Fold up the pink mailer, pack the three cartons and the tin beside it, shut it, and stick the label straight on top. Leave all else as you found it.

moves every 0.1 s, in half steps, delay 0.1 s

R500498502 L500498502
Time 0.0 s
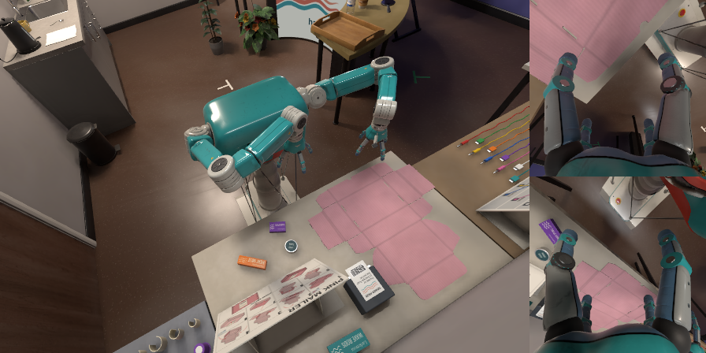C555 R506699410500600499591500542126t500427623i572500623m500572623r428500623e450657367 L592722435499600500409500460126t500573623i573500623m500427623r427500623e610675504

R500492502 L500492502
R498478502e504500500 L500476502e502488500
R498460502e506492500 L498460502e502476498
R500450502e506478502 L498450502e500468498
R500450502e504474504 L500450500e502468498
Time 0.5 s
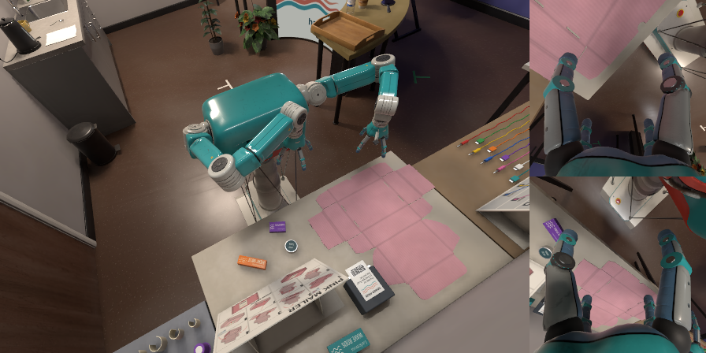C555 R506693410500600500591500542126t500427623i572500623m500572623r428500623e450656367 L592715435500600500409500460126t500573623i573500623m500427623r427500623e610672504

R500454502e504474502 L500454500e500470498
R498458500e502476502 L500458500e502470498
R498468500e502480500 L498468502e500472500
R500484500e502492500 L498484502e502482500
Re504502500
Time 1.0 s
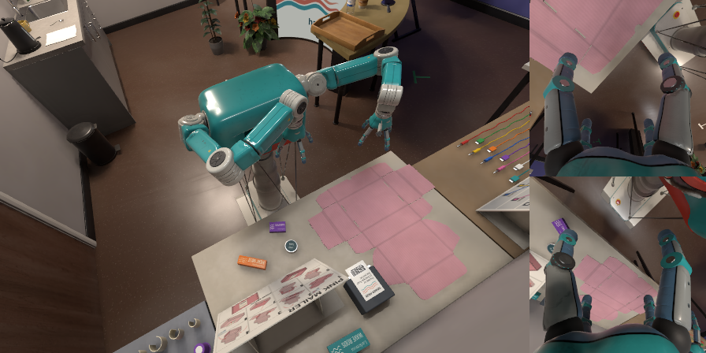C555 R506683410500600500591500541126t500427623i572500623m500572623r428500623e451649368 L592705435500600500409500459126t500573623i573500623m500427623r427500623e610663504

hold
hold
hold
hold
B499500503
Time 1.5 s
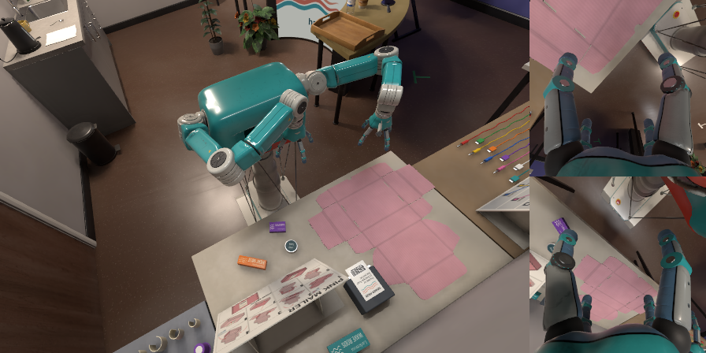C555 R506683410500600500591500541126t500427623i572500623m500572623r428500623e452649368 L592705435499600501409500460126t500573623i573500623m500427623r427500623e610663504

B496500511
B493500521
R497496508 B491500531
L500496504 B488501539
L502498502 B485502547
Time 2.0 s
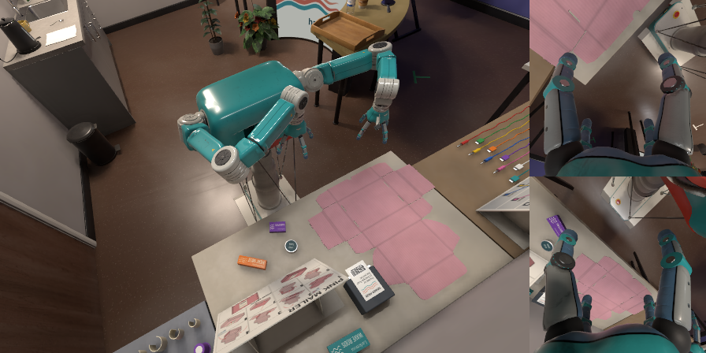C555 R507683416500600499588500547126t500427623i572500623m500572623r428500623e455649369 L591705446500600500411500454126t500573623i573500623m500427623r427500623e606663513

B483503557
R500498502 B481504567
B479505577
L500498502 B477506588
R500496502 L500498504 B476507598
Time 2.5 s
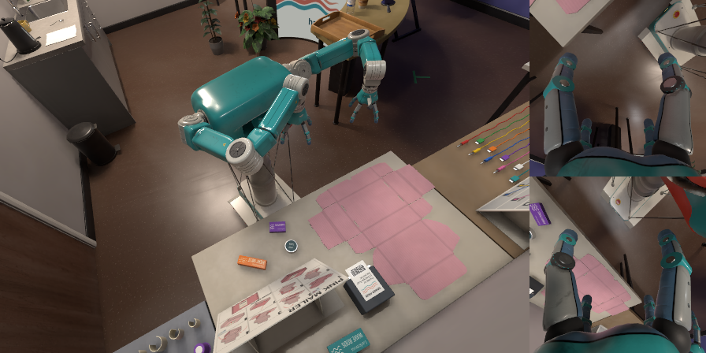C555 R510683432500600500579500562126t500427623i572500623m500572623r428500623e465649376 L587705476499600500421500439126t500573623i573500623m500427623r427500623e591662544

R500496502500498500500 B475508605
R500498502 B475510607
B475511609
R500498500 L500496502500498500500 B476513610
L498496502 B477515609
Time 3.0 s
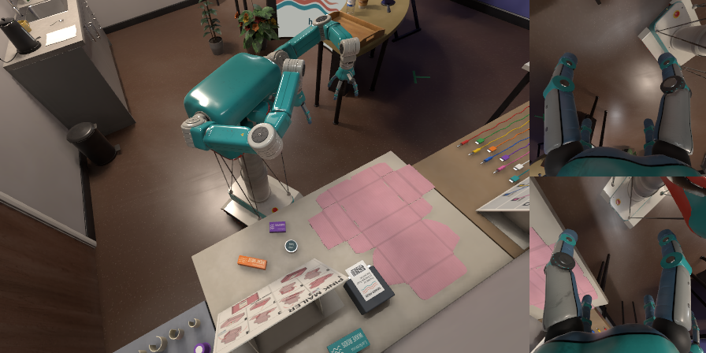C555 R509683456500600500557500582126t500427623i572500623m500572623r428500623e482649391 L571705521499600500441500419126t500573623i573500623m500427623r427500623e556662586

B478517607
B480518605
B481519600
B482521594
B484522588
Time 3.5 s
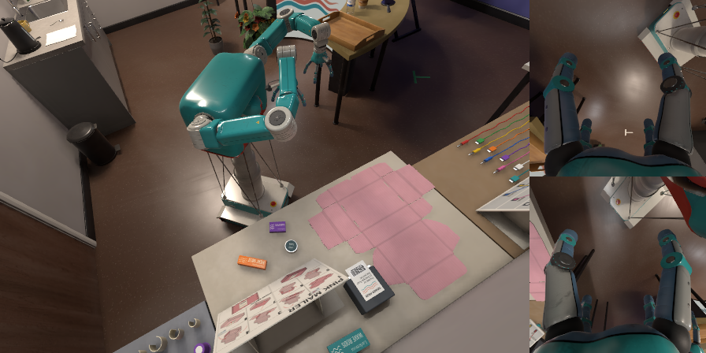C555 R504683478500600500533500594126t500427623i572500623m500572623r428500623e495649408 L545705558499600500466500406126t500573623i573500623m500427623r427500623e512662617

B486524581
B487525574
L500498498 B489526566
B492528556
L502498500500502500500 B495529543
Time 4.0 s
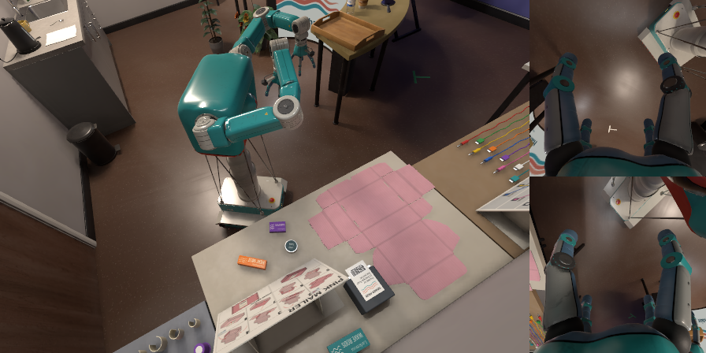C555 R498683491500600500515500599126t500427623i572500623m500572623r428500623e503649421 L525705576499600500484500401126t500573623i573500623m500427623r427500623e481662629

R502498500500502500500 L504498500
B502531509
R500498498 L502498498 B510532499
B519532488
B527532485
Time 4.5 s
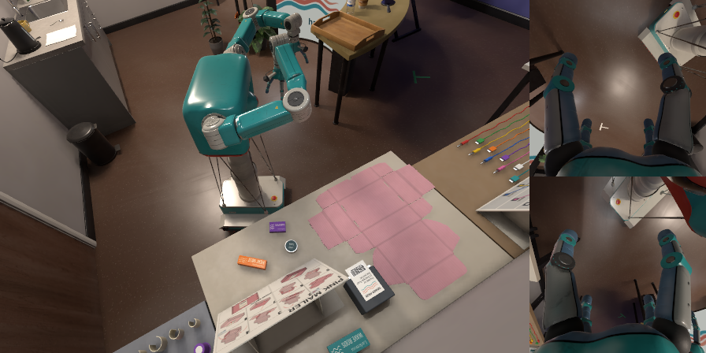C555 R501683498501600500506500600126t500427623i572500623m500572623r428500623e512649430 L519705585500600500493500400126t500573623i573500623m500427623r427500623e467662633

B535531487
B543531489
B550530490
L500498498 B556530492
B560529493
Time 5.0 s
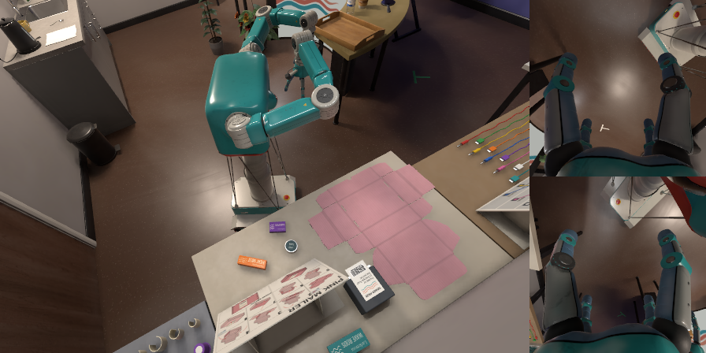C555 R525683498501600500503500600126t500427623i572500623m500572623r428500623e536649431 L540705586500600500496500400126t500573623i573500623m500427623r427500623e484662633

R500498500 B564529494
B567528494
B568528494
B568527494
B567527494
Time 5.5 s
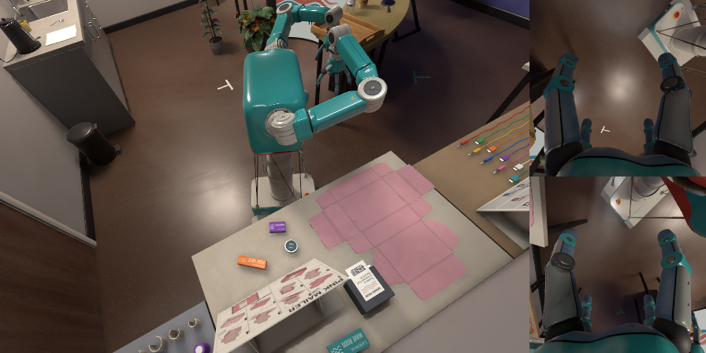C555 R561683502500600500497500600126t500427623i572500623m500572623r428500623e575649435 L572705590499600500502500400126t500573623i573500623m500427623r427500623e512662634

B564526493
B560526492
B555526491
B549525489
B542525487
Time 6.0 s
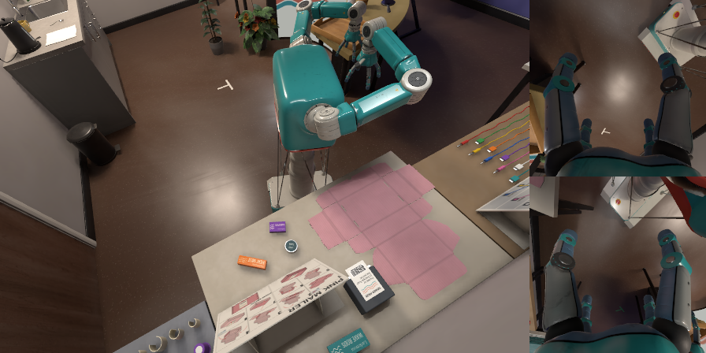C555 R594683506500600500492500600126t500427623i572500623m500572623r428500623e612649440 L600705595499600500507500400126t500573623i573500623m500427623r427500623e538662636

B534525486
B525525484
B516525482
B507525479
B500526474
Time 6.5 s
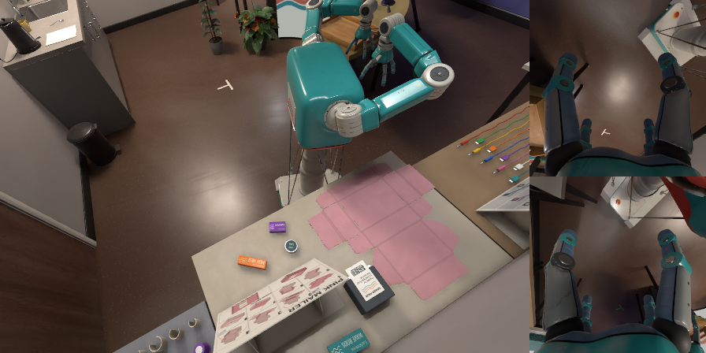C555 R609683509500600500489500599126t500427623i572500623m500572623r428500623e631649444 L613705598499600500509500400126t500573623i573500623m500427623r427500623e552662637

B497525475
R500498498 B496523482
B495523475
B494522468
B493520465
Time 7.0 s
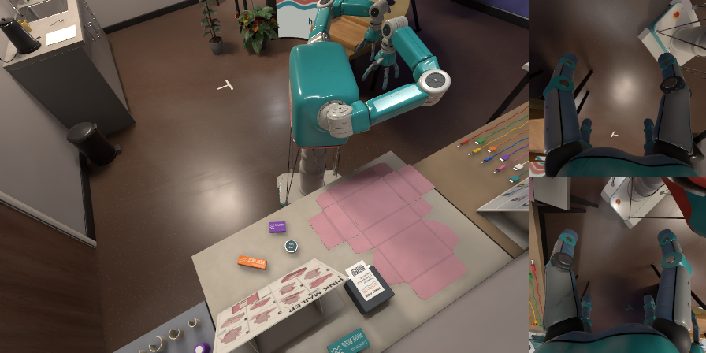C555 R610683502500600500501500600126t500427623i572500623m500572623r428500623e626649436 L624705590499600500498500400126t500573623i573500623m500427623r427500623e567662636

L502498500 B493519458
R498498500 B493517450
R498498498 L500498498 B492516442
B492514437
B492512435
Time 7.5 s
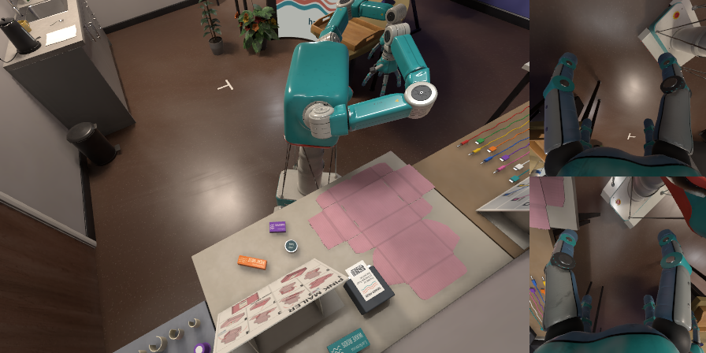C555 R607683489500600500522500598126t500427623i572500623m500572623r428500623e611649422 L640705572499600500477500403126t500573623i573500623m500427623r427500623e593663630

B492510430
L500498498 B493507425
R500498498 B493505422
B494503419
B494500419
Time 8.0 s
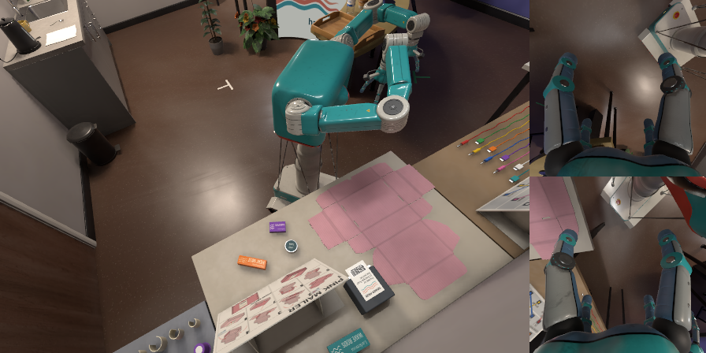C555 R601683474500600500548500588126t500427623i572500623m500572623r428500623e586649408 L655705545499600500451500413126t500573623i573500623m500427623r427500623e625663613

B495498419
B496495421
B497493423
B497491426
R498498500 B497489431
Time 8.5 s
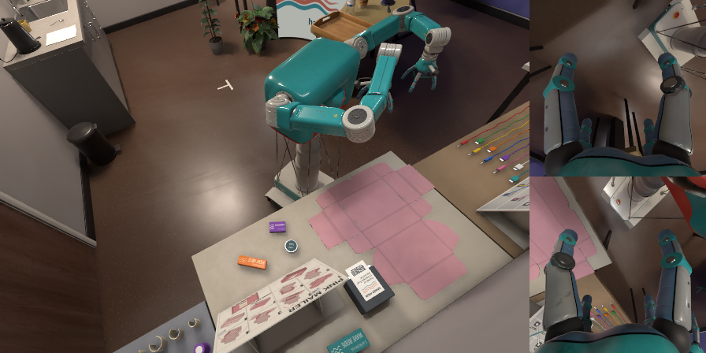C555 R591683459500600500570500571126t500427623i572500623m500572623r428500623e558649401 L663705513499600500429500430126t500573623i573500623m500427623r427500623e653663587

L498498502 B497487437
B497485444
B496483452
B496481461
B495480469
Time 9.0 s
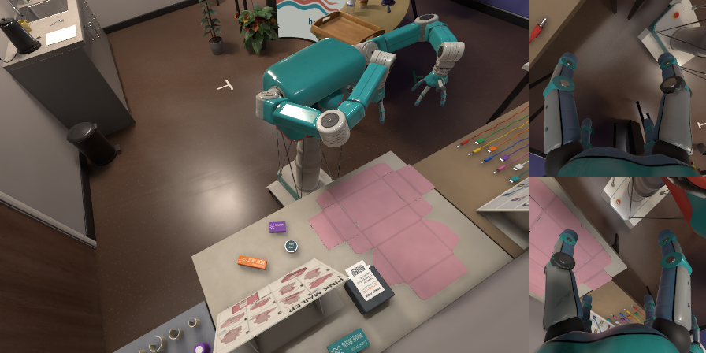C555 R583683449500600500583500555126t500427623i572500623m500572623r428500623e537650399 L664705487499600500416500445126t500573623i573500623m500427623r427500623e670663560

B495478480
L500496504 B496478483
hold
L500498504
R500496504
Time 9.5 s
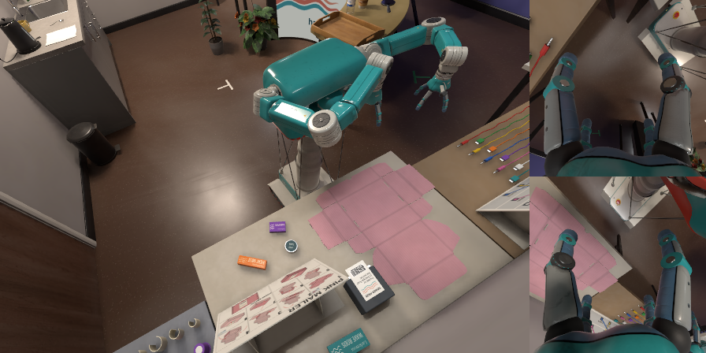C555 R580683447500600500586500551126t500427623i572500623m500572623r428500623e531650400 L663705481499600500413500450126t500573623i573500623m500427623r427500623e675663551

hold
hold
hold
hold
L498496502
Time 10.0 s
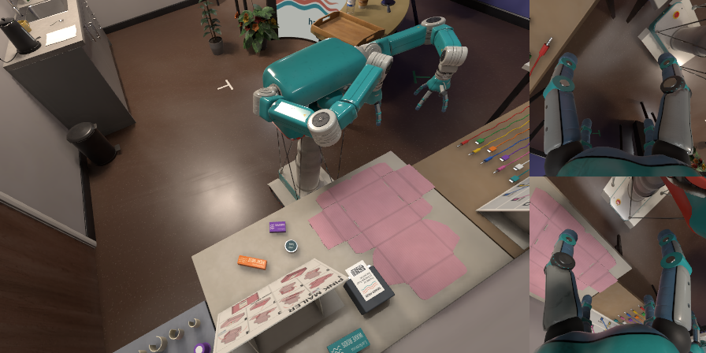C555 R580683448500600500586500551126t500427623i572500623m500572623r428500623e530649400 L663705481499600500413500450126t500573623i573500623m500427623r427500623e674663552

hold
hold
B500500500
L496498500500500502500
L490500493497500508500
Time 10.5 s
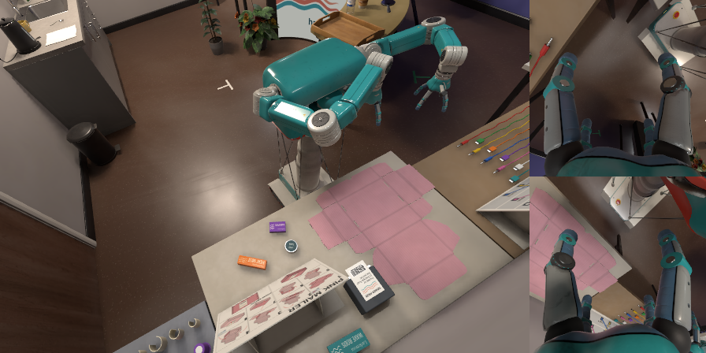C555 R580683448500600500586500550126t500427623i572500623m500572623r428500623e530649400 L663705481499600500413499450126t500573623i573500623m500427623r427500623e675663551

L481504489495502514500
L471506482495502520500e505514492
L464504475494502526500e505514486
L454502469492502531500e505522480
L444502464489502537500e506526476
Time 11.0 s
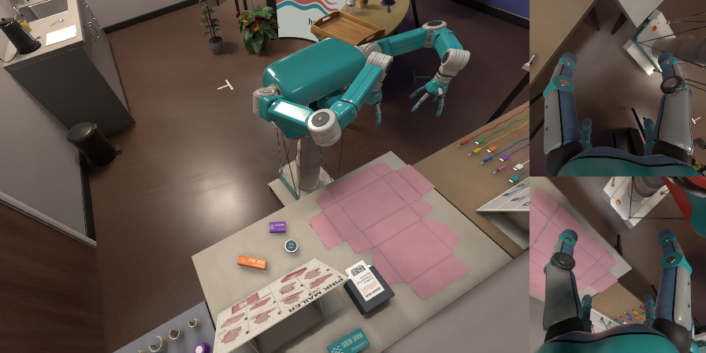C555 R580683448500600500586500550126t500427623i572500623m500572623r428500623e530649400 L655707476481598496414482452126t500573623i573500623m500427623r427500623e675666549

L437496457489502543500e506526472
L429490451488502549500e506536466
L426482447486500555500e505538464
L422470442488500559500e503540458
L420458438489498563500e501540452
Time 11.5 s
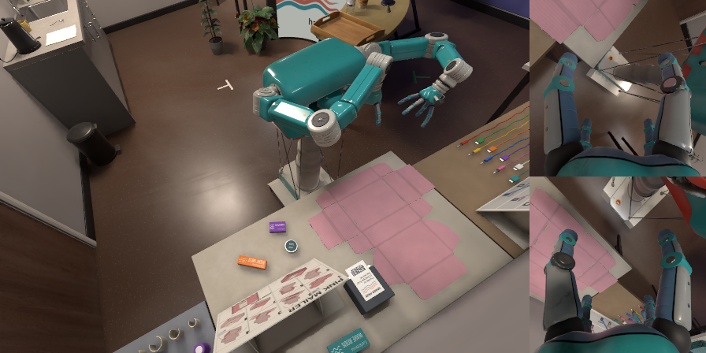C555 R580683448500600500586500550126t500427623i572500623m500572623r428500623e530650400 L636704462440579486432441457126t500573623i573500623m500427623r427500623e677674541

L421448432491494568500e500540450
L427438429493492572500e496542446
L435428423497490574500e492542439
L442424418503488576500e489540435
L450424412509488577500e483542429
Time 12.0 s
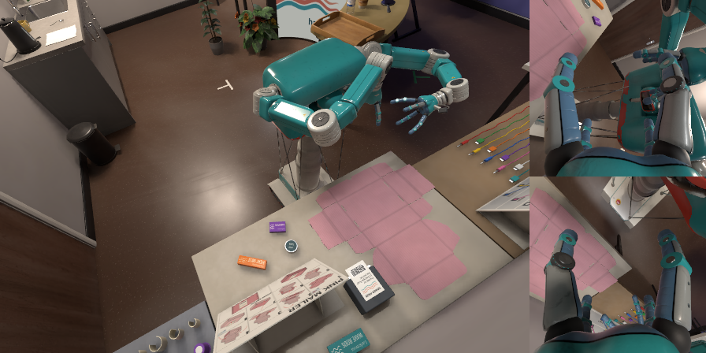C555 R580683448500600500586500550126t500427623i572500623m500572623r428500623e530649400 L615687442406524477487410458126t500573623i573500623m500427623r427500623e677685526

L461428405517486575500e477540424
L467436395525484576500e471538424
L472446388531484572500e464536419
L473462380537484569500e460528419
L469478369546482563500e456520419
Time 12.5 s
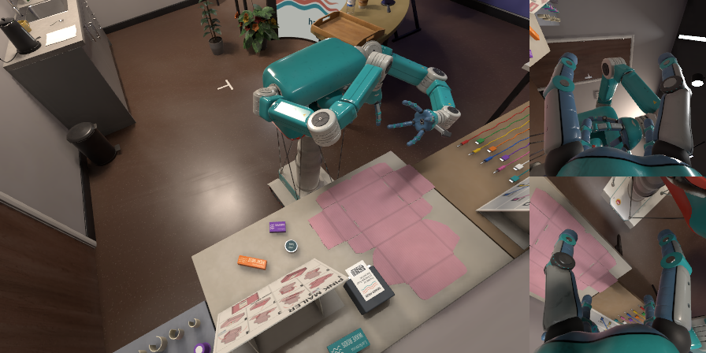C555 R580683448500600500586500550126t500427623i572500623m500572623r428500623e530649400 L606668412414465462552435444126t500573623i573500623m500427623r427500623e670695504

L462494361552480554500e450512416
L452510360559478540500e446500416
L443526370562478527500e447490422
L442538386561478514500e449482430
L447548402560478498500e452476438
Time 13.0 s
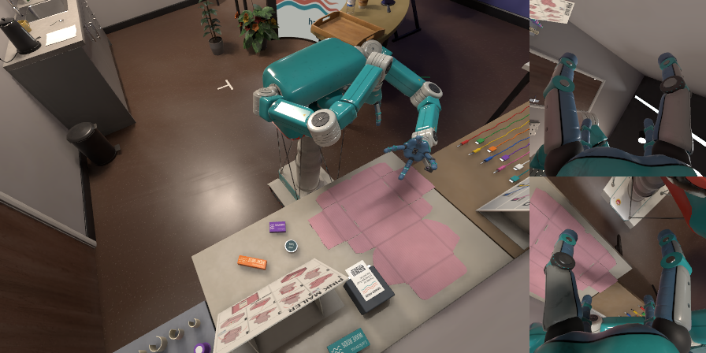C555 R580683448500600500586500550126t500427623i572500623m500572623r428500623e530649400 L595672374441465427579494439126t500573623i573500623m500427623r427500623e656696481

L460550419555478484500e458468447
L477550434550480472500e461464453
L487546453547488461500e467458460
L494542472543496457500e472456468
L495536490541504455500e474452470
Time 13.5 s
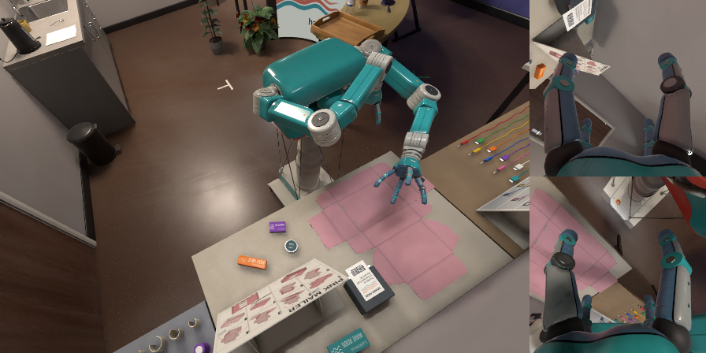C555 R580683448500600500586500550126t500427623i572500623m500572623r428500623e530649400 L587687355453517414588501452126t500573623i573500623m500427623r427500623e645687466

L490530505541514457500e472454472
L485526519541520463500e472456476
L486528527540520469500e471462480
L496532532542516473500
L506538534544510475500
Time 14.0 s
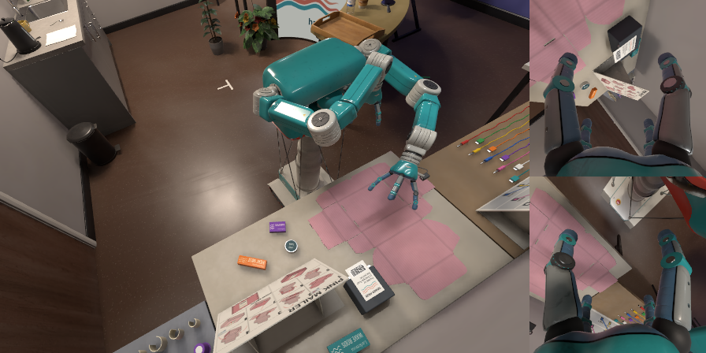C555 R580683448500600500586500550126t500427623i572500623m500572623r428500623e530649400 L584698359455563436578493438126t500573623i573500623m500427623r427500623e637675459

L518542535546500477500
L529544536546490479500
L538542535546482479500e469488488
L542536533542476479500e469494488
L540530533537474481500e474494492
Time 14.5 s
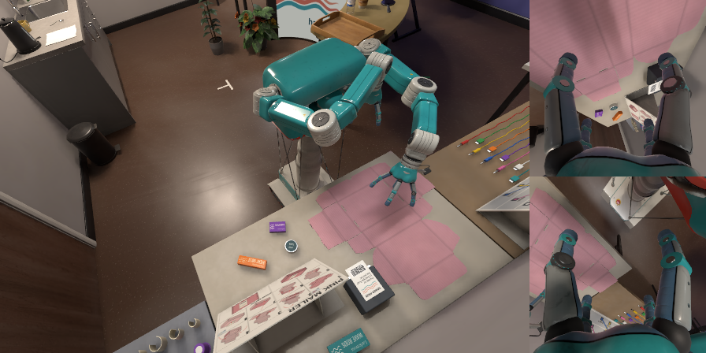C555 R580683448500600500586500550126t500427623i572500623m500572623r428500623e530649400 L592711369473591468581504442126t500573623i573500623m500427623r427500623e629669455

L540522535533476480500e477492490
L534514532529478482500e478494494
L530510528523480484500
L524506526521482485500
L519502521517486489500
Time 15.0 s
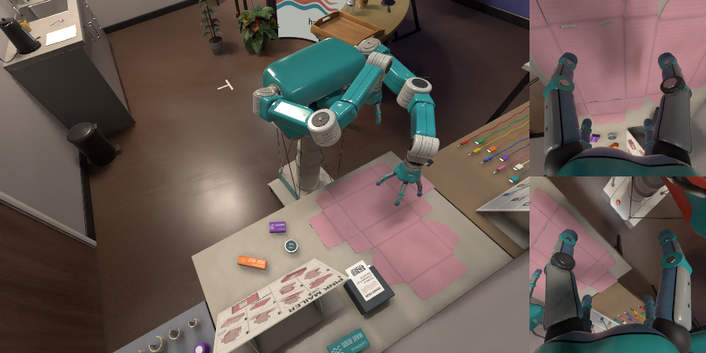C555 R580683448500600500586500550126t500427623i572500623m500572623r428500623e530649400 L603717378493599491592503462126t500573623i573500623m500427623r427500623e624667453

L515498517513490491500
L511498515509492493500
L505498508504496496500
L502498504502498498500
hold
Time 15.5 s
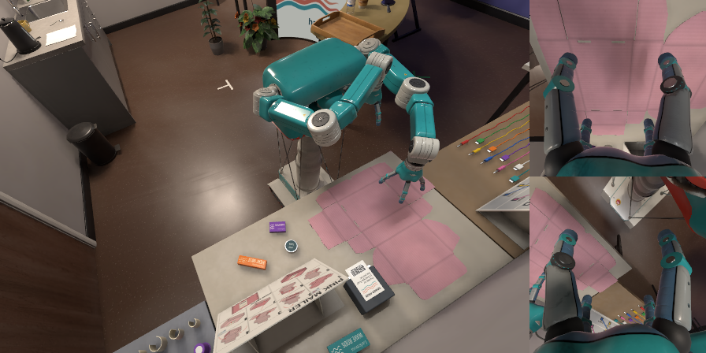C555 R580683448500600500586500550126t500427623i572500623m500572623r428500623e530649400 L606717381500600500595500469126t500573623i573500623m500427623r427500623e621666452

hold
hold
hold
hold
L498494502
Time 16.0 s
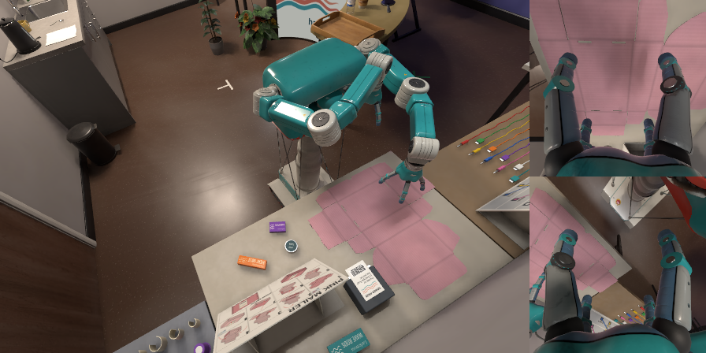C555 R580683448500600500586500550126t500427623i572500623m500572623r428500623e530649400 L606717381500600500595500470126t500573623i573500623m500427623r427500623e621666452

L498494504
hold
hold
hold
R484528467500512500500e460484473
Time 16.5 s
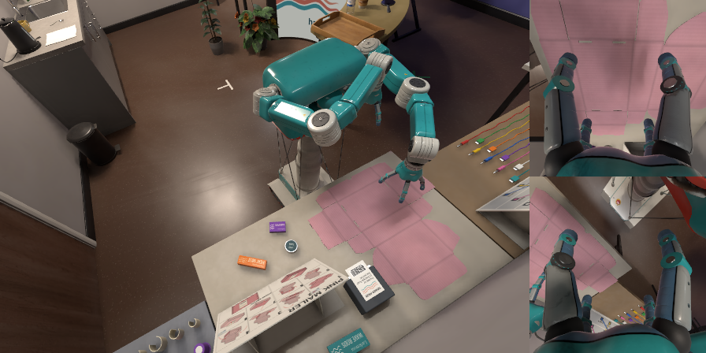C555 R580683448500600500586500550126t500427623i572500623m500572623r428500623e530649400 L606717382500600500595500470126t500573623i573500623m500427623r427500623e621666452

R469560430500526500500e427486451
R460570415500530500500e424514446
R460570417500530500500
R462570419500530500500
R462570419500530500500
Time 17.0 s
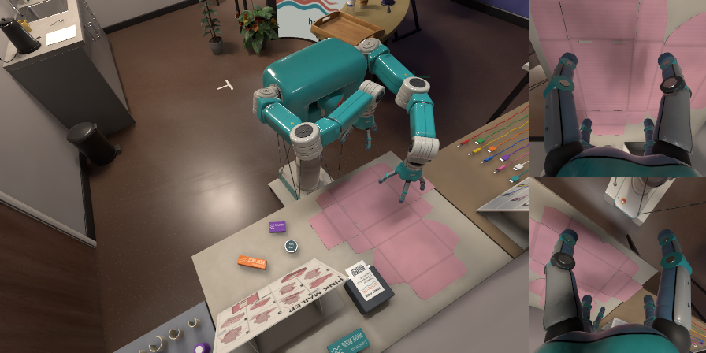C555 R572700429500600500596500529126t500427623i572500623m500572623r428500623e515652389 L606717382500600500595500470126t500573623i573500623m500427623r427500623e621666452

R462572417500530500500
R462570417500530500500
R462570419500530500500
R465566425498528500500
R479540454498518500500
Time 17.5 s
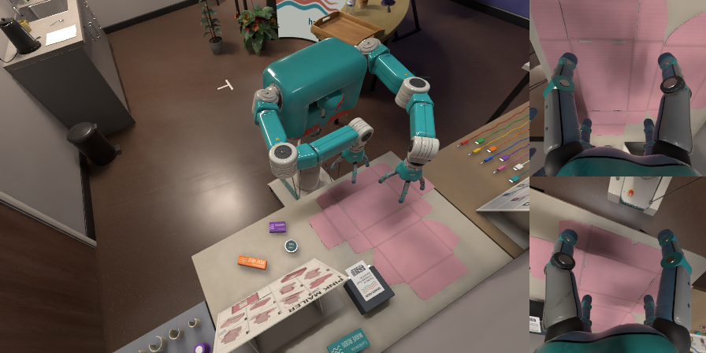C555 R561720406500600501600500500126t500427623i572500623m500572623r428500623e496664381 L606717382500600500595500470126t500573623i573500623m500427623r427500623e621666452

R493510485
L500496502
hold
hold
hold
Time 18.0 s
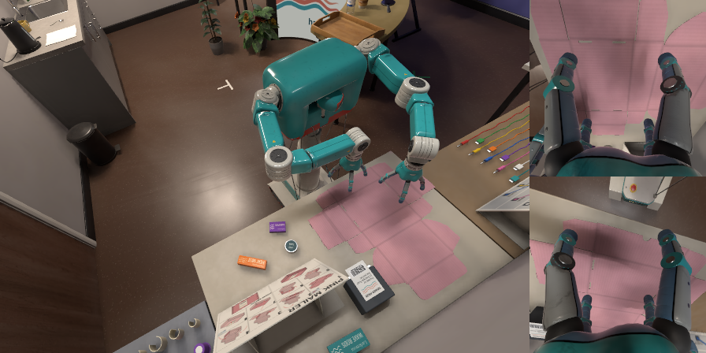C555 R560723402500600500600500495126t500427623i572500623m500572623r428500623e491667380 L606717381500600500595500470126t500573623i573500623m500427623r427500623e621666452

hold
R500494504
hold
hold
hold
